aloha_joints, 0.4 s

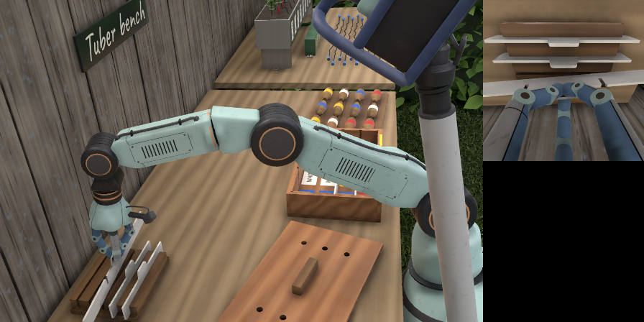R joints -25 45 44 -5 76 -46, 607 275 98, 9 4 -100, 33 94 7, 0, tips 0 -7 146, 6 2 145, -8 6 146. Torso joints 156. Base. Camera -81 975 846, 39 -77 -50, -91 -40 -9
[-0.429, 0.784, 0.761, -0.080, 1.319, -0.798, 0.00, 0.000, -0.007, 0.146, 0.006, 0.002, 0.145, -0.008, 0.006, 0.146, 0.156, 0.000, 0.000, 0.000]

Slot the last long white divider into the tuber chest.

[-0.357, 0.525, 1.100, -0.061, 1.236, -0.867, 0.16, 0.000, 0.014, 0.132, -0.019, -0.011, 0.124, 0.019, -0.011, 0.124, 0.156, 0.000, 0.000, 0.000]
